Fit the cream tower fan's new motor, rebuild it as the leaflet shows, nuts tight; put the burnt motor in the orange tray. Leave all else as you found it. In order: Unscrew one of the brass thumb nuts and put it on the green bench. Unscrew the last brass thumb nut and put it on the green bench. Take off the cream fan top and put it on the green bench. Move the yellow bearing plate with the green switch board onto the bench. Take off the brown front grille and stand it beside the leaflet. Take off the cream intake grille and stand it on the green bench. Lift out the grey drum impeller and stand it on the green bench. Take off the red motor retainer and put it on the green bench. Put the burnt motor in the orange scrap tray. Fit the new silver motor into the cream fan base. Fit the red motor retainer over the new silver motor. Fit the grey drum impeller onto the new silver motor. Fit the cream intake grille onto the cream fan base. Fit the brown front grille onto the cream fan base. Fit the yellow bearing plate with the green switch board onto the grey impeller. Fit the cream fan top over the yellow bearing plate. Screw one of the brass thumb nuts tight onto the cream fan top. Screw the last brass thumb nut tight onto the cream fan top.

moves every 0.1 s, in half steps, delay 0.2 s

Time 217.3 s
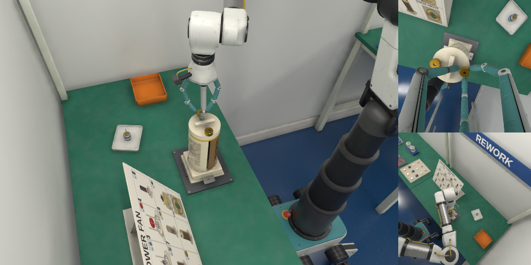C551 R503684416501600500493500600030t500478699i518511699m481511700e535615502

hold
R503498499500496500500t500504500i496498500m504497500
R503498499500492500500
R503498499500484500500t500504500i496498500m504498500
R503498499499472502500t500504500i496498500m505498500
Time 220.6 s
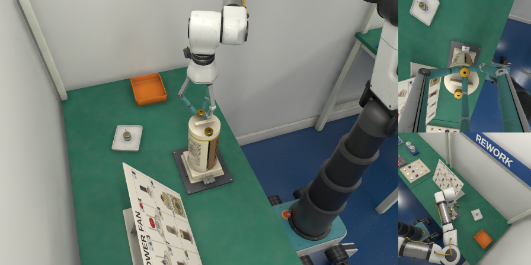C551 R503684416501600500599499515019t500484698i515507699m488508698e533604502

R503496499499366502500
R503498499500372500500i479488491m517488493
R503498499500408500500
hold
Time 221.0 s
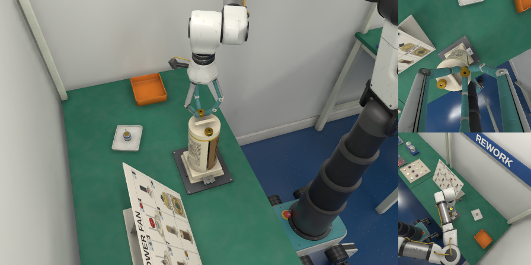C551 R503684416500600500551500586019t500484698i515508699m488508699e533603502

hold
R503496499500496500500
hold
hold
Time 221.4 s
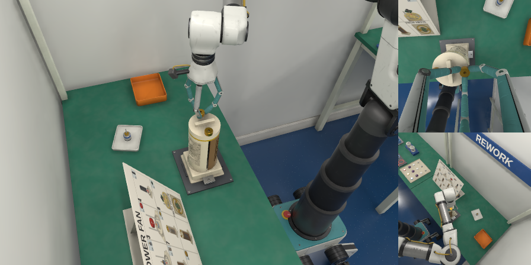C551 R503684416500600500523500597019t500484698i514508699m487508699e533603502

hold
R503494499
R503490499
R503488499
R503486497
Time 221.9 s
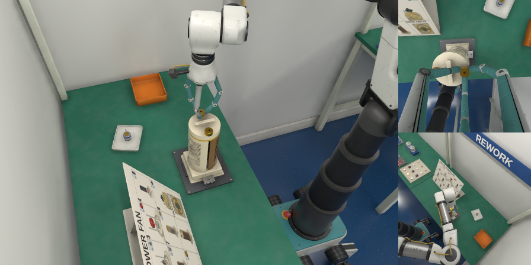C551 R503684416501600500523500597019t500484698i514508699m487508699e533603502

R505486498
R503486497
R503486499
R503486499
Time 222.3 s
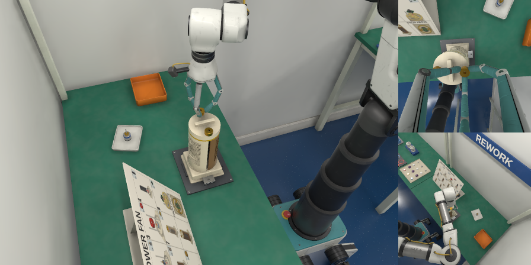C551 R503682416501600500523500597019t500484698i514508699m487508699e533602502

R504488499
Rt501514496i478488491m517487493
hold
R503496499
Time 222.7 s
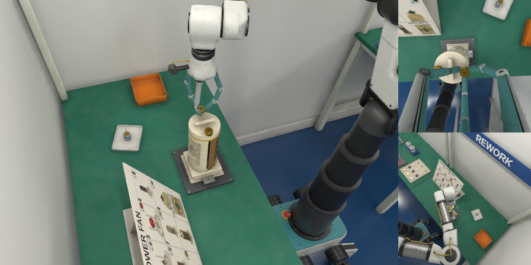C551 R503681416501600500523500597019t500484698i514508699m487508699e533601503

Rt501515495i480487491m519489492
hold
R502496501500502500500
R498488512500510500500
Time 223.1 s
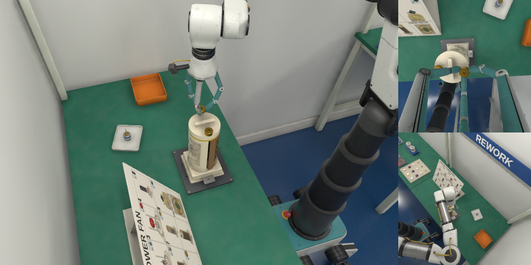C551 R503680416501600500523500597019t500484699i513509699m486506699e533601503

R494480530500524500500e516482527
R486478559502546501500i481486491m520490492
R481486580502566501500
R477500585502572501500
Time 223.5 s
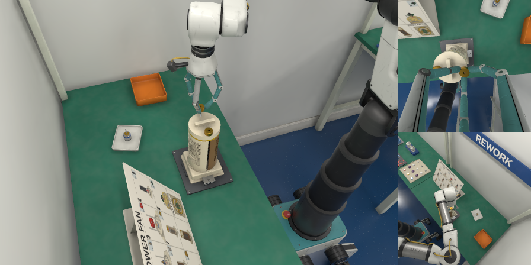C551 R502679419501600500531500595019t500484699i513508699m486506699e535599506

R480518576500570500500
R486552559500576500500
R491584545502586501500
R496610535502594501500
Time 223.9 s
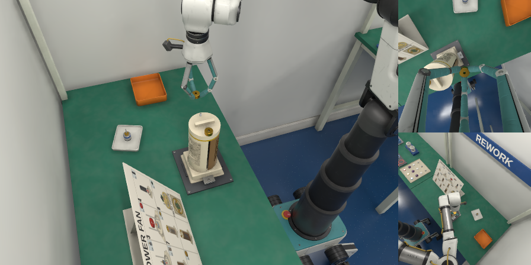C551 R498680433501600500566500575019t500484699i514508699m486507699e542600514

R500622530502600501500
R502628526501602503500e513544505
R504630525501602503500e512544502
R502632524501602503500e506546494
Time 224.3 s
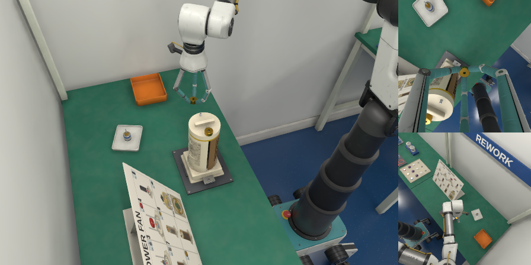C551 R497698439501600500595499530019t500484699i514508699m487507699e544607515

R502632524499602502500
R502632524499600502500
R503628522499594502500
R504616518501570503500
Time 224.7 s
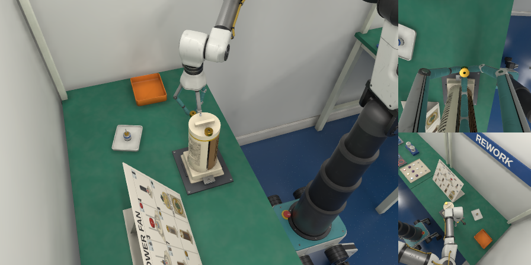C551 R497718443501600501598499478019t500484699i514508699m487507699e544613514

R503596510501544503500
R503570503
R502544501
R503522499
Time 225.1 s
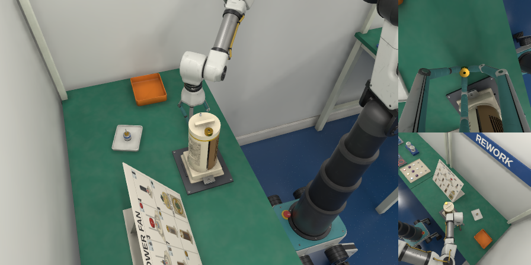C551 R497740446501600501578500437019t500484699i514508699m487507699e545624510

hold
hold
hold
hold
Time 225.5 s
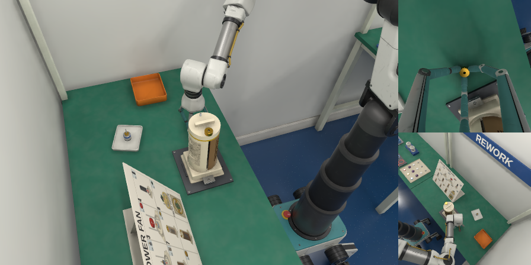C551 R497745447500600501577500436019t500484699i514508699m487507699e545625509

R503498499t500508497i490493496m510494496
Rt500499500i500500501m500500501
Ri501500500m499500500
Rt500499500i501501500m499501500
Rt500499500i501501499m498501499
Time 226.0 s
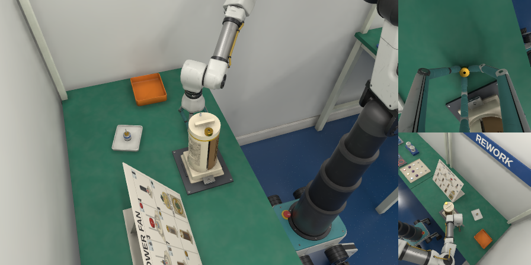C551 R497745447500600500577500436021t500482699i515508700m486508700e545625509

Rt500498500i502501500m498501500
Rt500497500i502501500m498501500
Rt500498500i502501500m497502500
Ri502501500
hold
R503486499t500499500i501501500m499501500
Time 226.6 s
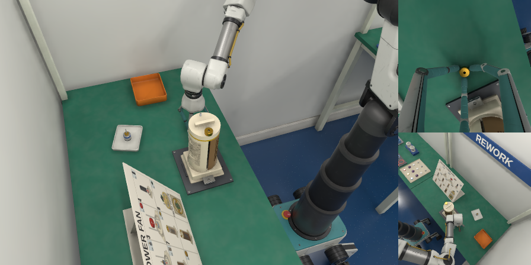C551 R497745447500600500577500436029t500478699i518510699m482510699e545625509

R503468499
R509442499500510500500
R519422500500528500500
R534406499498556499500
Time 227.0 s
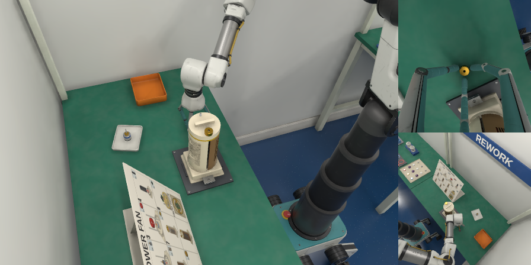C551 R497741447500600500576500435032t500478699i519511699m480511699e546624511

R547396497500584500500e527456545
R554388491501606498500
R551382482501616498500
R542380470501622498500
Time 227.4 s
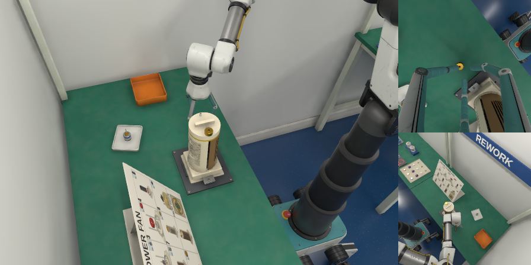C551 R503727446500600500551500414032t500478699i519511699m480511699e549619516

R537376462501624498500
R532376456501624498500
R530374455500624500500e491468501
R529376453500624500500
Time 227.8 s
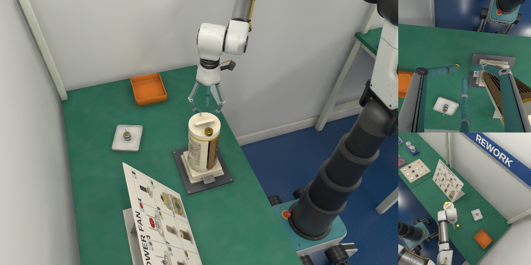C551 R509707442500600500483500401032t500478699i519511699m480511699e551613521

R528380450500624500500
R521392440499624497500
R513410426499624497500
R502434410499624497500
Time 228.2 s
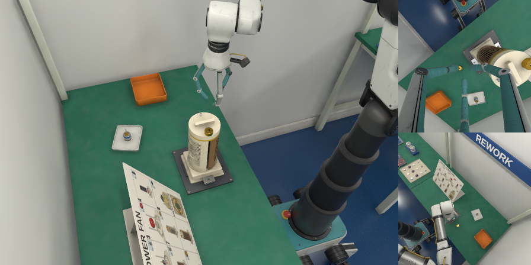C551 R514686434499600500422499437032t500478699i519511699m480511699e549609519

R491456391501624498500e430508414
R484474380501622498500
R479484376500618500500
R481490390500604500500
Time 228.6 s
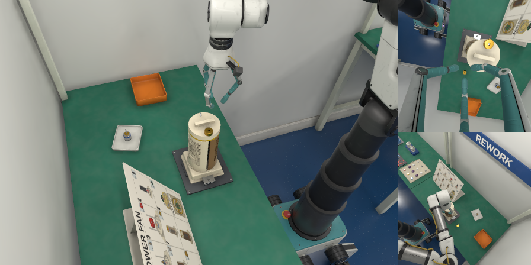C551 R513676419500600500400500504032t500478699i519511699m480511699e539609509

R486492413499582502500
R492494442499554502500
R497496472499530502500
hold
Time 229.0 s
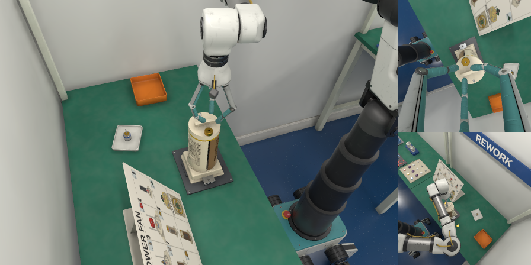C551 R510674401500600500418500558032t500478699i519511699m480511699e529612491

hold
hold
hold
R503510497
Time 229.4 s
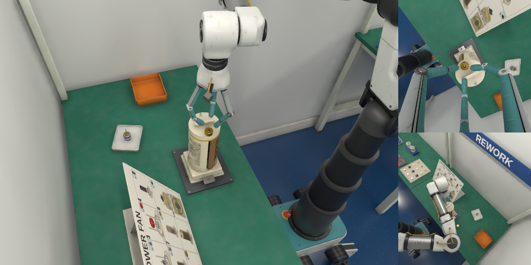C551 R509674399500600500424500565032t500478699i519511699m480511699e527613488

R503524497500498500500
R503542497
R503550497
R505548498
R504538499500500500500
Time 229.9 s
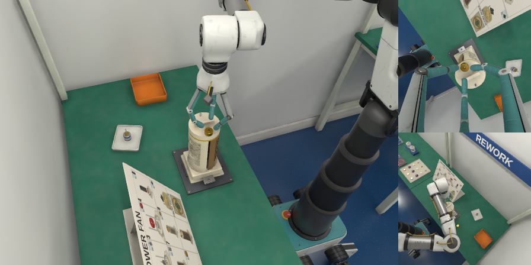C551 R509679399500600500423500564032t500478699i519511699m480511699e528616488

R503522499
hold
hold
R503498499
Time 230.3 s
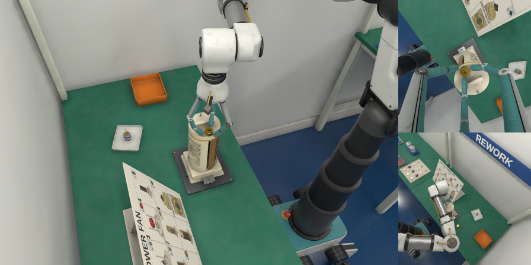C551 R510685399500600500423500564032t500478699i519511699m480511699e529619488

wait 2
Rt500504500i496498500m504498500
R503498499500498500500
R503498499500494500500t500504500i496498500m504498500
R503498499500486500500t500504500i496498500m504498500
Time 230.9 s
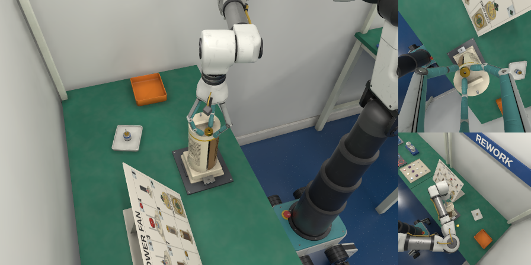C551 R509685399500600500423500564027t500480699i517510699m482510699e529619488

R503498499500474500500i501500500m504498500
R503498499500456500500t500499500i499499500m501500500
R503498499500422500500t500506497i490493496m510495496e498484506
R503498497500392500500t500512495i482490493m517491493
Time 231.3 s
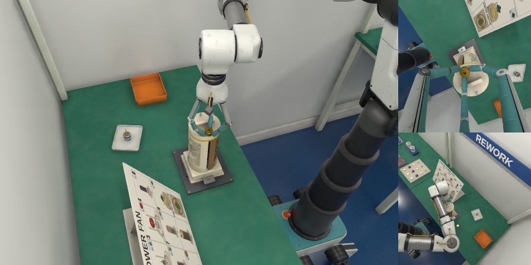C551 R509685399500600500419500558022t500483699i516510700m485508700e529618488

R503496497500370500500t500510497i486491495m514493495
R503496497499362502500t500511497i485489494m517493494
R503496499499358502500t500511497i485488494m518493494e497478508
R504496499500356500500t500512496m519493493
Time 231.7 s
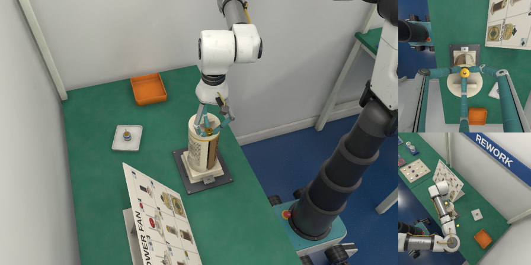C551 R509686399500600500400500508019t500484698i513510699m485507699e528616488

R503496497500356500500t500514496i483487493m521491492
R503496497500356500500t500515495i481486491m522490491
R503496497500358500500t500517494i478485490m524489490
R503496499500358500500e498480506
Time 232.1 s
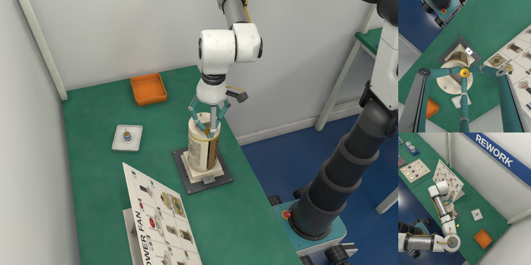C551 R509686399500600500427500432019t500485698i513509699m486507699e528613489

R503496497500358500500i479485490
R505496498499358502500
R505496498499356502500
R504496499499356502500
